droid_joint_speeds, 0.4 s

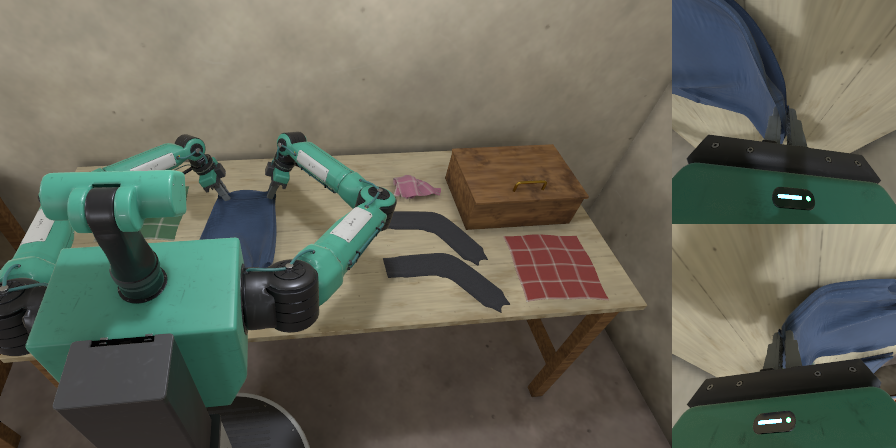R joints 72 38 -77 75 -84 78 -56, 689 -202 103, -6 38 -92, -100 0 7, 5. L joints 77 10 -85 62 -84 71 -41, 693 -56 102, -7 -39 -92, 100 1 -8, 9. Torso joints 632. Base. Camera -430 -254 1169, 67 -10 -74, -12 -99 3

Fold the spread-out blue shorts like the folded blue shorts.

[0.10, 0.21, 0.01, 0.43, 0.06, 0.07, 0.26, 0.96, 0.13, 0.17, 0.03, 0.47, 0.01, 0.07, 0.34, 0.96, 0.000, 0.000, 0.000, 0.000]
